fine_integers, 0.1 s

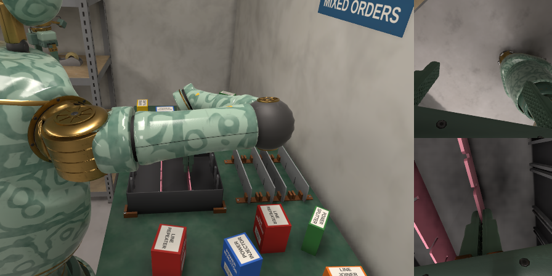R 427 -162 53, 0 0 -100, 75 -66 0, 2. L 339 461 232, 0 0 -100, 0 -100 0, 110. Base. Camera -82 -654 558, 67 56 -49, 66 -75 5
42663,-16163,5301,28618,12934,-12,203,33887,46068,23175,-31407,-14,-11,11000,0,0,0

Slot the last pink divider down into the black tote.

42706,-16154,5256,28616,12939,-22,1903,33890,46057,23172,-31406,-14,-14,11000,2,1,0
